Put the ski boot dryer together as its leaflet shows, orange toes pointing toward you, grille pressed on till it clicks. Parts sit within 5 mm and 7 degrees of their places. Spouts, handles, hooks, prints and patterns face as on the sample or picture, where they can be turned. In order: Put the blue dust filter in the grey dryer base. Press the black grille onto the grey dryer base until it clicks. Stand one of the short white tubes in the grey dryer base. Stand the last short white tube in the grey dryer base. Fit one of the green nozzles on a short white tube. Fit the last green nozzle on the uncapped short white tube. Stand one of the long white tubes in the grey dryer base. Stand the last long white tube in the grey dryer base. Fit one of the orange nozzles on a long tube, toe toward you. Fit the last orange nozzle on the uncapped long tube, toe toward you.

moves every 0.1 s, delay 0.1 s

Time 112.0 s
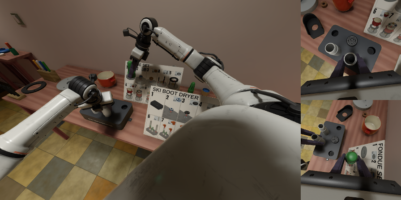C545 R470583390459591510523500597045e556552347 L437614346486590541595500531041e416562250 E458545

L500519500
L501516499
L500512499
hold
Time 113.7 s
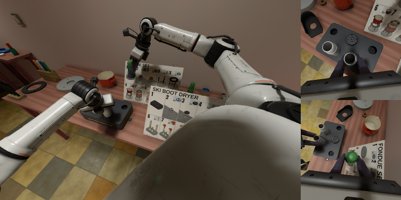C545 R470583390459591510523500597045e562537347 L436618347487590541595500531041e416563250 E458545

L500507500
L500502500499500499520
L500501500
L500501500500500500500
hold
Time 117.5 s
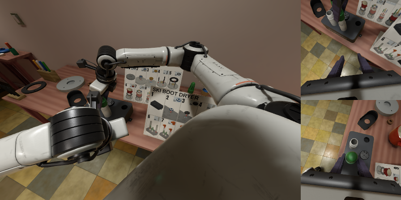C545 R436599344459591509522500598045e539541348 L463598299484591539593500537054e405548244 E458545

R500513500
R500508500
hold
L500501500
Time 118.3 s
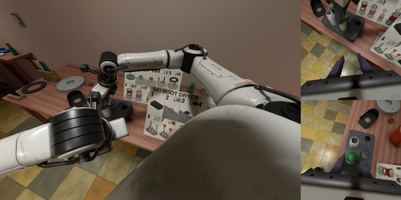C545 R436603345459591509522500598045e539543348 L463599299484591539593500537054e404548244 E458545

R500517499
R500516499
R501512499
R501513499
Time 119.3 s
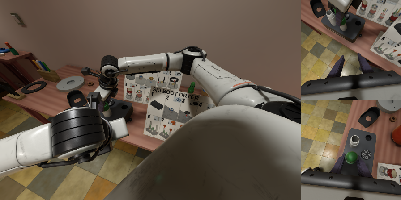C545 R436606344459591509522500598045e539544348 L463599299484591539593500537054e405548244 E458545

hold
R500500499
hold
R500496500
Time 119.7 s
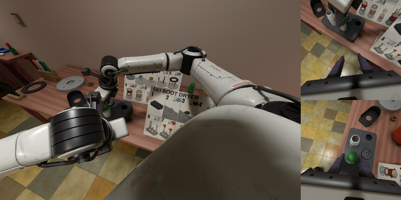C545 R436606344459591509522500598054e538544348 L463599299484591539593500537054e405548244 E458545

R500484501
R500469501
R500462501e499480500 Le500501500
R500462500
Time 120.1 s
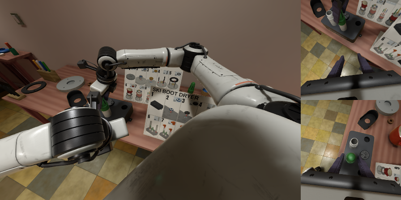C545 R437594344459591509522500598054e538538348 L463598299484591539593500537054e405548244 E458545

R499462500
R499465500
R497480500
R495495500
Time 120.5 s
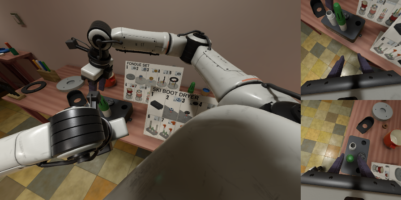C545 R436581344459591509522500598054e537532347 L463598299484591539593500537054e405548244 E458545

L500500500
R498501501
hold
R500501500500500500460
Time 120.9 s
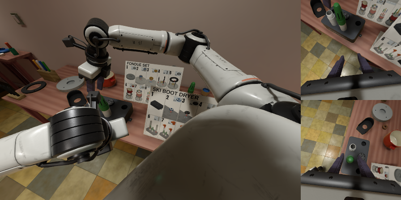C545 R435581344459591509522500598054e536532347 L463598299484591539593500537054e405548244 E458545

R500501500500500500460
R500500500500500500460
R500500500500500500460
hold
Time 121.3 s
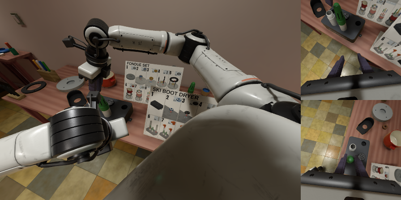C545 R435581344459591509522500598014e536532347 L463598299484591539593500537054e405548244 E458545

hold
hold
hold
hold
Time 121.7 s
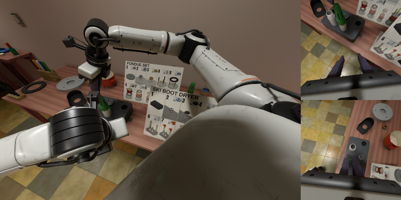C545 R435581344459591509522500598013e536532347 L463598299484591539593500537054e405548244 E458545

hold
R500506500
R500513500
R500516500
R501518500
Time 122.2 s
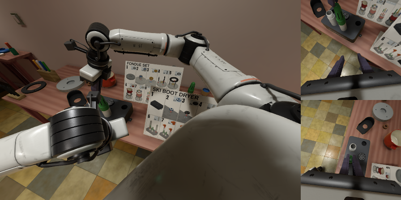C545 R434583345458590509522500598013e536534348 L463598299484591539593500537054e404548245 E458545

R501524500
R501530500
R501531500
hold
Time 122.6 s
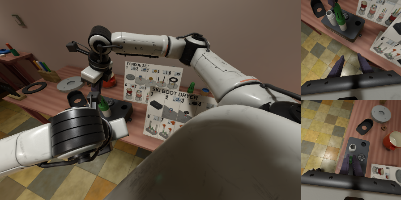C545 R434584345456589511522499598013e536535349 L462598299484591539593500537054e404548245 E458545

hold
R500517501
R500503501
R499496501
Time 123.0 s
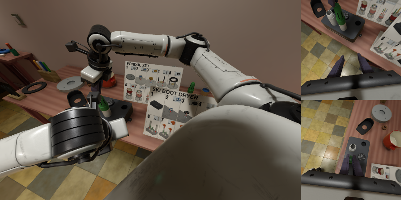C545 R435583345459591509522500598012e536534348 L463598299484591539593500538054e405548244 E458545

R500488502
R508472505500504500500
R517461510500508500540
R529463516500510499540
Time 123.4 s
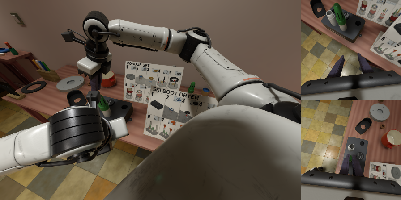C545 R438572347460591511528500596013e538529347 L463598299484591539593500537054e405548244 E458545

R539471521500511499540e529485500
R544478524500512499540e534490500
R546484524500513498540e533495499
R547488524500514498528e534496497
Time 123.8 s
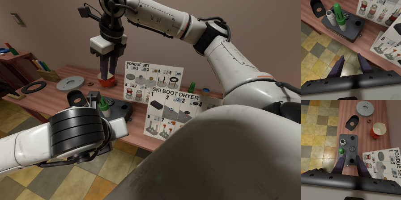C545 R457562357464591518545499590059e552525347 L463598299484591539593500537054e404548244 E458545

R548491525500514498500
R549493525500515498500
R549494525499516499500
R549495525499516499500
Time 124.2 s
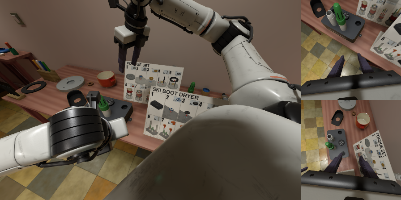C545 R478558368470592525564499577069e567525345 L463598299484591539593500537054e405548244 E458545

R550496525500516498500
R550497525500517498500
R550498525500517498500
R550499525499517498500
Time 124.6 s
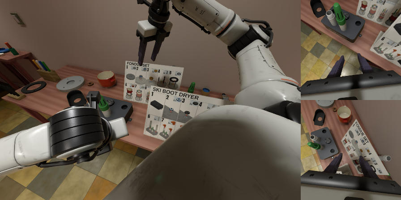C545 R500557379480593531581498559069e579528341 L463598299484591539593500537054e405548244 E458545

R549499525499517499500
R549501525500518499500
R550502524500518498500
R550504523499517498500
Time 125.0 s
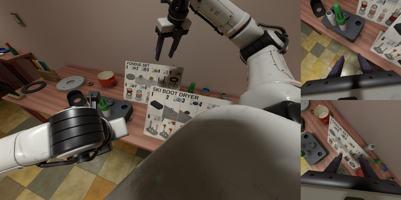C545 R522557390490593534594497535069e588530337 L463598299484591539593500537054e405548244 E458545

R550506524499517499500
R550509524500517499500
R549511523500517499500
R548514522500517499500
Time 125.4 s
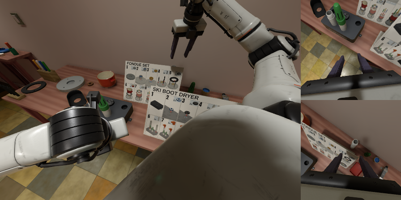C545 R544561400500594534599497510069e594533333 L463598299484591539593500537054e405548244 E458545

R547517522500517499500
R545521521500516500500
R543526519500515500500
R541531517500514499500
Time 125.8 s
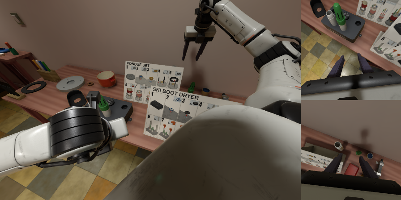C545 R564570410508594533599497485069e598535330 L463598299484591539593500537054e405548244 E458545

R536536516500514499500
R531541513500514500500
R526545510500513500500
R519548506500511500500
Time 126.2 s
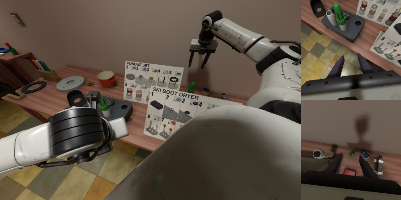C545 R578588416515594529594496465069e600537329 L463598299484591539593500537054e405548244 E458545

R513548504500510500500
R508539502500508500500
R503528500500505500500
R501514500
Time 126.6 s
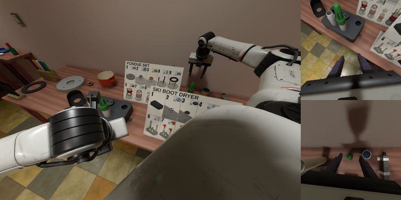C545 R583605417519595527589496454069e599539329 L463598299484591539593500537054e405548244 E458545

R500504500
hold
hold
R500512500501501502500
R500524499503501504500
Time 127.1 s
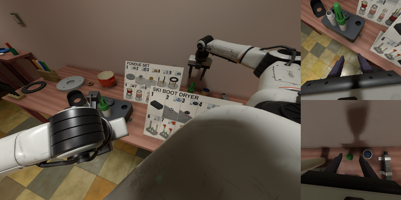C545 R582607417518595527588496453069e599539329 L463598299484591539593500537054e405548244 E458545

R501529499
R500527499
R499523500
R500519500
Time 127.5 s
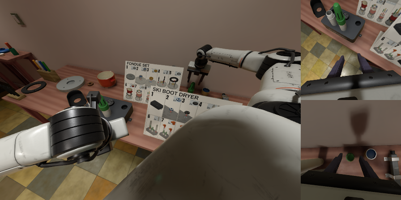C545 R583619416515594529588500453069e600540329 L463598299484591539593500537054e405548244 E458545

R500517500
R500517500
R500519500
R500522500
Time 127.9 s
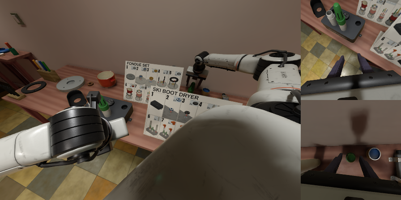C545 R583627416515594529588500453069e598542330 L463598299484591539593500537054e405548244 E458545

R500523500
R500521500
R499513500
hold
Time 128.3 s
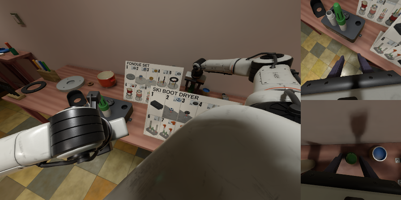C545 R583636416516594529588500453069e596544332 L463598299484591539593500537054e405548244 E458545

hold
hold
R501499500500500500462
hold
R500500500
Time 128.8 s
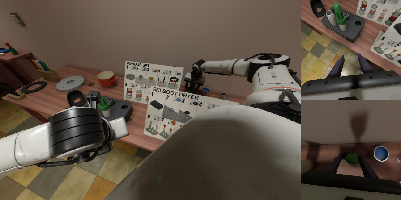C545 R583636416515594529588500453069e596544332 L463598299484591539593500537054e405548244 E458545

hold
hold
hold
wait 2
R500493500
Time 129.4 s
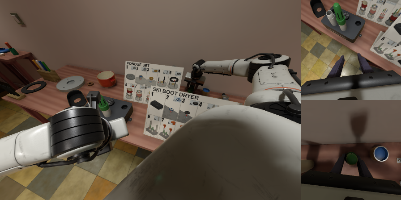C545 R583636416515594529588500453045e596544332 L463598299484591539593500537054e405548244 E458545

R500484500
R499469500500497501500
R498455500500495501500
R497448500500493500500
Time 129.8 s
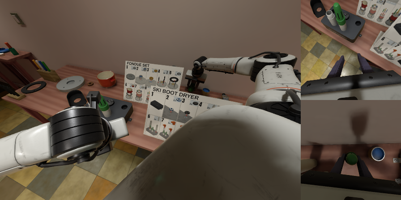C545 R582626416514594530590501455045e600541328 L463598299484591539593500537054e405548244 E458545

R495447499499492499500
R492448499499492500500
R489449499500492500500
R485450498500491500500
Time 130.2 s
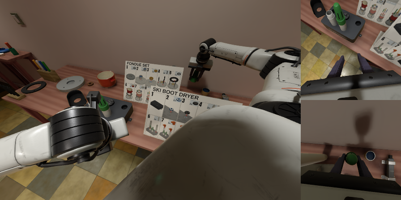C545 R579603416510595531594501466045e602538326 L463598299484591539593500537054e405548244 E458545

R481451497500490500500
R476453497500490500500
R471456496500490500500
R465461494500490500500
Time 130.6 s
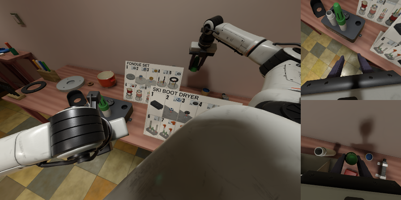C545 R570582415505594532598501481045e599537329 L463598299484591539593500537054e405548244 E458545

R460466493500489500500e483493513
R455473493500489500500e481492513
R451481492500489500500
R448488491500488500500
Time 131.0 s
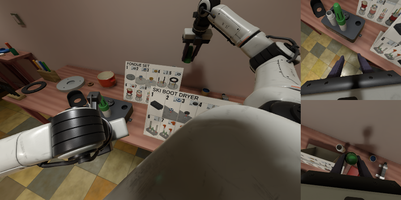C545 R552568411500594533600501497045e592535335 L463598299484591539593500537054e405548244 E458545

R447494491500488500500
R447498490500488500500
R446499488500488500500
R447500487499488501500
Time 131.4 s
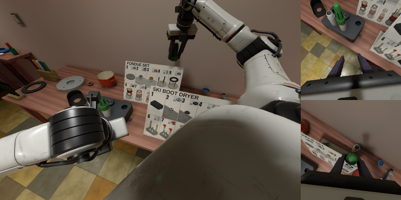C545 R529565407495594533599500516045e582533340 L463598299484591539593500537054e405548244 E458545

R447500486499487501500
R448500485500487500500e476496509
R448500483500488500500e475494508
R449499481500488501500
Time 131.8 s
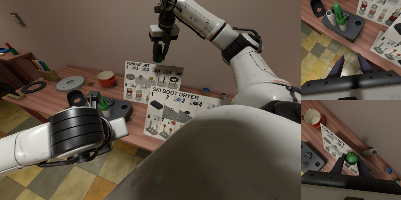C545 R505565400489595531594500534045e570532345 L463598299484591539593500537054e405548244 E458545

R450499481500488501500
R450500479500488500500
R450500478500488500500
R451500476500488501500
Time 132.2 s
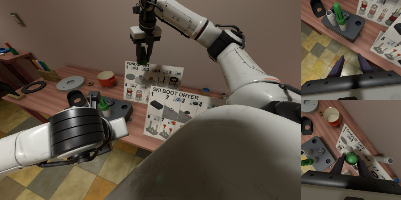C545 R483565391484595528586500551045e557530347 L463598299484591539593500538054e405548244 E458545

R452500475500488501500
R453499474500488500500
R454499472500488500500
R454500471500489501500
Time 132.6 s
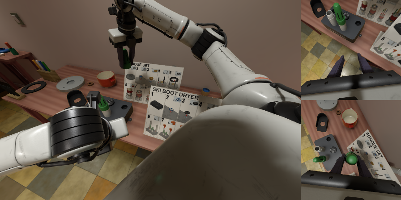C545 R462565380479595524575500566045e542529348 L463598299484591539593500538054e405548244 E458545

R455502471500489501500
R455505471500489500500
R455508471500490500500
R457513472501491501500
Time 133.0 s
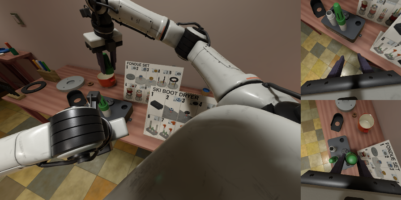C545 R442566367475595520563500577045e527529345 L463598299484591539593500538054e405548244 E458545

R459519473501491501500
R462526475500491501500
R467534478500492501500
R475541484500492501500
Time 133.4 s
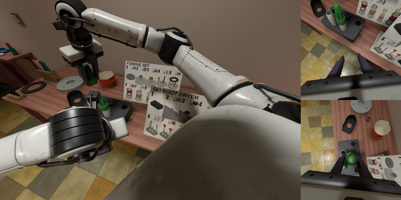C545 R425576355472594517552500585045e515534341 L463598299484591539593500538054e405548244 E458545

R483544489500493501500
R490538493500494500500
R496529497500496500500
R499515499
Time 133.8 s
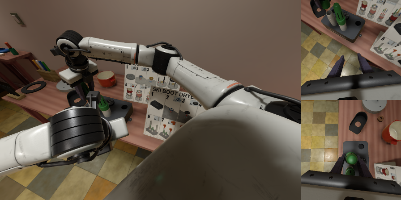C545 R418594350470594514544500590045e512542340 L463598299484591539593500537054e405548244 E458545

hold
hold
R501505500
R501512500
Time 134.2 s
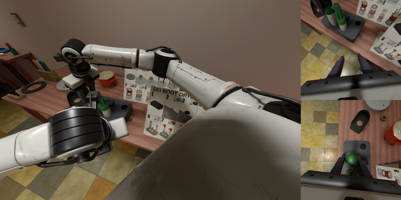C545 R418596350470594514543500590045e513543340 L463598299484591539593500537054e405548244 E458545

R501515501
R500513501
R500508500
hold
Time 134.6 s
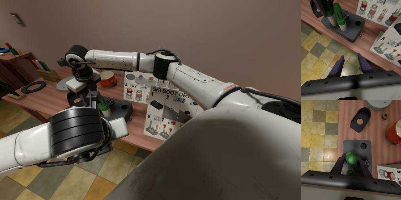C545 R418602351470594514543500590045e513545340 L463598299484591539593500537054e405548244 E458545

hold
R501509500
R501515500
R501518500
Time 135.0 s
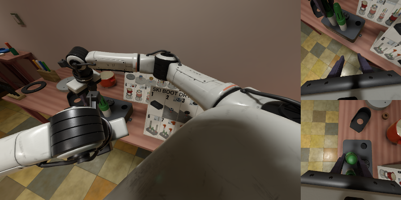C545 R418603351469594514543500590045e513546340 L463598299484591539593500537054e404548244 E458545

R501517500
R501512499
hold
hold
